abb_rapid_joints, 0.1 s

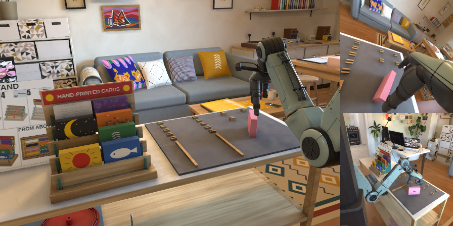R joints 72 16 117 -15 -98 18, 212 -531 122, 0 0 -100, -13 -99 0, 82, tips 20 -13 148, 19 125 148, 8 52 90, -13 48 80. Torso joints 594. Base. Camera 463 467 469, 8 -93 -35, -100 -7 -4
MoveAbsJ [72.5,16.2,116.5,-14.9,-98.2,18.1], vmax, fine, tool0;
g_MoveTo 82.5;
Set_thumb [19.6,-12.9,147.5];
Set_index [19.5,125.4,148.2];
Set_middle [8.3,52.0,89.6];
Set_ring [-13.5,48.3,79.6];
Set_torso [593.5];
Set_base [0.0,0.0,0.0];

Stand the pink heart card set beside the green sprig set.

MoveAbsJ [72.5,15.3,115.6,-14.8,-96.5,18.6], vmax, fine, tool0;
g_MoveTo 82.6;
Set_thumb [19.7,-12.8,147.1];
Set_index [19.5,125.6,148.2];
Set_middle [8.3,52.0,89.7];
Set_ring [-13.4,48.3,79.7];
Set_base [-0.2,0.0,0.0];
